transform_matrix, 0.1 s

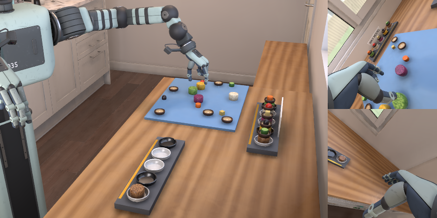R 510 -234 285, 0 0 -100, 100 0 0, 81, tips 13 -10 103, 18 89 104, 3 90 105, -11 90 102. L 365 574 79, 0 0 -100, -98 -19 0, 35, tips 13 -7 104, 12 -72 105, 5 -37 62, -8 -34 55. Base. Camera 1221 -558 639, -61 66 -43, 74 67 0
right matrix: 0.000 1.000 -0.002 0.510 1.000 0.000 -0.001 -0.234 -0.001 -0.002 -1.000 0.285; gripper: 0.081; thumb: 0.013 -0.010 0.103; index: 0.018 0.089 0.104; middle: 0.003 0.090 0.105; ring: -0.011 0.090 0.102
left matrix: 0.192 -0.981 0.004 0.365 -0.981 -0.192 -0.002 0.574 0.003 -0.004 -1.000 0.079; gripper: 0.035; thumb: 0.013 -0.007 0.104; index: 0.012 -0.072 0.105; middle: 0.005 -0.037 0.062; ring: -0.008 -0.034 0.055
base: 0.000 0.000 0.000

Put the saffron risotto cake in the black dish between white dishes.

left matrix: 0.218 -0.976 0.003 0.346 -0.976 -0.218 -0.003 0.613 0.003 -0.002 -1.000 0.075; index: 0.013 -0.072 0.105
